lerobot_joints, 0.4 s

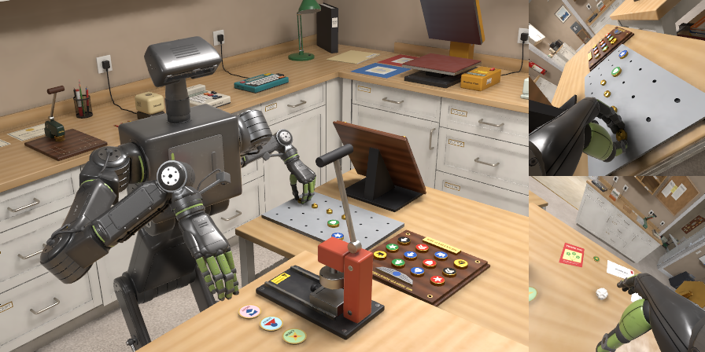R joints 71 43 -45 112 -125 103 -131, 504 -205 1114, 0 0 -100, 100 0 0, 96, tips 15 -12 123, 21 106 124, 4 106 125, -13 107 122, -28 104 102. L joints -51 1 95 91 87 -90 -82, -130 536 828, 0 0 -100, -99 -16 0, 17, tips 15 -27 125, 24 -60 126, 6 -58 126, -10 -40 66, -21 -39 60. Torso joints 451. Base. Camera 1467 -763 1822, -75 53 -40, 59 80 -4
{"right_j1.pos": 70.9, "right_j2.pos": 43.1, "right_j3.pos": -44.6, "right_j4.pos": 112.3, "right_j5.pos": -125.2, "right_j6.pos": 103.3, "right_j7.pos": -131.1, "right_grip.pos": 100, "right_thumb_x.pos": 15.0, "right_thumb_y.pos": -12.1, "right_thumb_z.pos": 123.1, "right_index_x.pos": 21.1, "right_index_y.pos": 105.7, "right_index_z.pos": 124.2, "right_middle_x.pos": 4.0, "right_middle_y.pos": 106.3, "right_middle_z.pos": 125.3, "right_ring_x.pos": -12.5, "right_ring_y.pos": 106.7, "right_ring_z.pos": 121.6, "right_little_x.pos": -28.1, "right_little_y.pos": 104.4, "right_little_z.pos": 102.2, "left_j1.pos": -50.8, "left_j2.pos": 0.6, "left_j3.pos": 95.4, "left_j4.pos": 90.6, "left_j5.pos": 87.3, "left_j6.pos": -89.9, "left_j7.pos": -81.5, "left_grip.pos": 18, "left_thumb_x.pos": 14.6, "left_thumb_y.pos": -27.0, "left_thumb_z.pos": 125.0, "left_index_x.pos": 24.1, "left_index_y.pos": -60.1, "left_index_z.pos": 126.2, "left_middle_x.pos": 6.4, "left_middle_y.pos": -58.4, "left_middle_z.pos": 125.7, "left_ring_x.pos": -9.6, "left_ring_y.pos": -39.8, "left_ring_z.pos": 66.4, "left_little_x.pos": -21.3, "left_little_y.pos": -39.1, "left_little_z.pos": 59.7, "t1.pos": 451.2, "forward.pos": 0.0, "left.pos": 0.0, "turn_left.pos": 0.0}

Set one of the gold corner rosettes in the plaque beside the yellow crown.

{"right_j1.pos": 71.0, "right_j2.pos": 43.0, "right_j3.pos": -44.6, "right_j4.pos": 112.3, "right_j5.pos": -125.2, "right_j6.pos": 103.4, "right_j7.pos": -131.1, "right_grip.pos": 100, "right_thumb_x.pos": 14.9, "right_thumb_y.pos": -12.0, "right_thumb_z.pos": 123.1, "right_index_x.pos": 21.1, "right_index_y.pos": 105.6, "right_index_z.pos": 124.3, "right_middle_x.pos": 3.9, "right_middle_y.pos": 106.3, "right_middle_z.pos": 125.3, "right_ring_x.pos": -12.6, "right_ring_y.pos": 106.7, "right_ring_z.pos": 121.6, "right_little_x.pos": -28.2, "right_little_y.pos": 104.3, "right_little_z.pos": 102.2, "left_j1.pos": -50.9, "left_j2.pos": 0.6, "left_j3.pos": 95.3, "left_j4.pos": 90.7, "left_j5.pos": 87.2, "left_j6.pos": -90.0, "left_j7.pos": -81.4, "left_grip.pos": 0, "left_thumb_x.pos": 15.7, "left_thumb_y.pos": -41.9, "left_thumb_z.pos": 120.9, "left_index_x.pos": 23.1, "left_index_y.pos": -55.9, "left_index_z.pos": 124.0, "left_middle_x.pos": 5.4, "left_middle_y.pos": -53.3, "left_middle_z.pos": 122.0, "left_ring_x.pos": -9.5, "left_ring_y.pos": -40.0, "left_ring_z.pos": 62.6, "left_little_x.pos": -20.3, "left_little_y.pos": -39.1, "left_little_z.pos": 56.7, "t1.pos": 451.1, "forward.pos": 0.0, "left.pos": 0.0, "turn_left.pos": 0.0}
